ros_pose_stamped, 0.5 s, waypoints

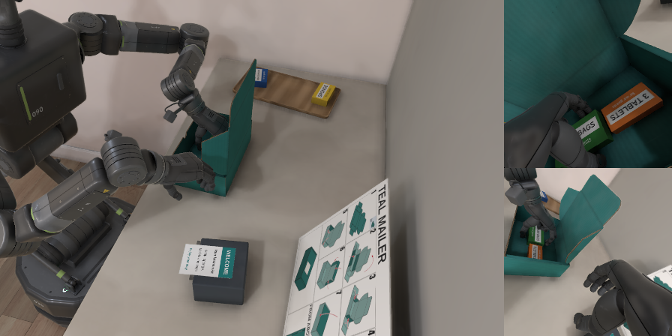R 590 -68 961, 7 15 -99, 41 90 17, 45, tips 15 17 124, 21 77 126, 4 76 125, -13 77 122, -28 80 109. L 496 197 821, 0 0 -100, -98 -18 0, 71, tips 15 -3 124, 24 -89 126, 7 -90 125, -10 -40 65, -22 -39 59. Base. Camera 978 -587 1674, -29 64 -71, 89 45 4
right_pose: {position: {x: 0.5898, y: -0.0675, z: 0.9608}, orientation: {x: 0.210, y: 0.974, z: 0.083, w: 0.018}}
right_gripper: {position: 0.0449}
right_thumb: {thumb_x: 0.0148, thumb_y: 0.0168, thumb_z: 0.1242}
right_index: {index_x: 0.0210, index_y: 0.0769, index_z: 0.1257}
right_middle: {middle_x: 0.0041, middle_y: 0.0765, middle_z: 0.1253}
right_ring: {ring_x: -0.0126, ring_y: 0.0769, ring_z: 0.1218}
right_little: {little_x: -0.0277, little_y: 0.0797, little_z: 0.1089}
left_pose: {position: {x: 0.4961, y: 0.1966, z: 0.8206}, orientation: {x: -0.768, y: 0.640, z: 0.001, w: 0.001}}
left_gripper: {position: 0.0713}
left_thumb: {thumb_x: 0.0155, thumb_y: -0.0034, thumb_z: 0.1243}
left_index: {index_x: 0.0240, index_y: -0.0894, index_z: 0.1257}
left_middle: {middle_x: 0.0067, middle_y: -0.0898, middle_z: 0.1254}
left_ring: {ring_x: -0.0096, ring_y: -0.0398, ring_z: 0.0647}
left_little: {little_x: -0.0217, little_y: -0.0390, little_z: 0.0590}
base: {forward: 0.0000, left: 0.0000, turn_left: 0.000}

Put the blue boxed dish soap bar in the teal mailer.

right_pose: {position: {x: 0.5896, y: -0.0676, z: 0.9609}, orientation: {x: 0.210, y: 0.974, z: 0.083, w: 0.019}}
right_thumb: {thumb_x: 0.0147, thumb_y: 0.0169, thumb_z: 0.1242}
right_index: {index_x: 0.0209, index_y: 0.0775, index_z: 0.1253}
right_middle: {middle_x: 0.0041, middle_y: 0.0767, middle_z: 0.1253}
right_little: {little_x: -0.0276, little_y: 0.0798, little_z: 0.1088}
left_pose: {position: {x: 0.4908, y: 0.2070, z: 0.9060}, orientation: {x: -0.768, y: 0.640, z: 0.001, w: 0.001}}
left_gripper: {position: 0.0712}
left_thumb: {thumb_x: 0.0156, thumb_y: -0.0027, thumb_z: 0.1243}
left_index: {index_x: 0.0240, index_y: -0.0896, index_z: 0.1257}
left_middle: {middle_x: 0.0067, middle_y: -0.0896, middle_z: 0.1254}
left_ring: {ring_x: -0.0096, ring_y: -0.0398, ring_z: 0.0657}
left_little: {little_x: -0.0216, little_y: -0.0391, little_z: 0.0594}
base: {forward: -0.0001, left: 0.0000, turn_left: 0.000}
